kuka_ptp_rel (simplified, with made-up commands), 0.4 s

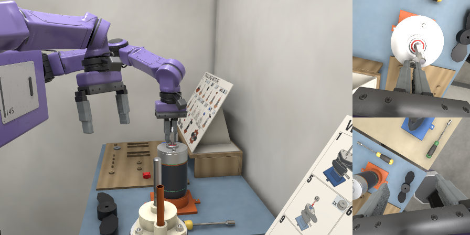R joints 123 46 77 121 -37 -113 -31, 413 -146 335, 13 -11 -98, -63 -77 0, 94. L joints 103 28 72 85 74 96 -51, 551 106 214, 0 0 -100, -97 -24 0, 10. Torso joints 746. Base. Camera 598 -827 535, -3 97 -26, 100 3 0

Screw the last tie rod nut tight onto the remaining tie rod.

R: PTP_REL {A1 0.05, A2 0.00, A3 0.01, A4 0.06, A5 0.03, A6 0.00, A7 0.06}
L: PTP_REL {A1 1.54, A2 -1.79, A3 -2.57, A4 -2.12, A5 3.01, A6 -1.79, A7 -44.52}
L: GRIP(7.8)
